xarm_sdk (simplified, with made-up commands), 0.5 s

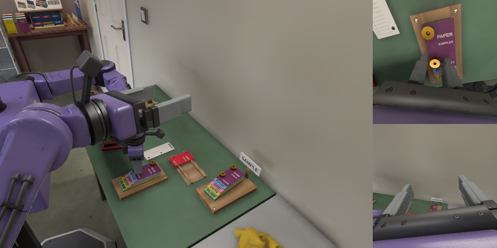R 427 -296 488, 93 36 -7, 36 -91 20, 94. L 402 -34 62, 0 -1 -100, -21 -98 1, 33. Base. Camera 312 -662 708, 32 74 -59, 93 -37 4
right.set_servo_cartesian([426.6, -296.1, 488.4, 109.2, -77.6, 92.1])
right.set_gripper_position(850)
left.set_servo_cartesian([401.5, -34.5, 62.3, 179.7, 0.0, -11.9])
left.set_gripper_position(296)
base.move(0.0, 0.0, 0.0)

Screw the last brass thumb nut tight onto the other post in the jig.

right.set_servo_cartesian([426.7, -296.1, 488.4, 109.1, -77.6, 92.2])
left.set_servo_cartesian([401.8, -34.6, 62.8, 180.0, 0.1, 57.2])
base.move(-0.2, 0.0, 0.0)
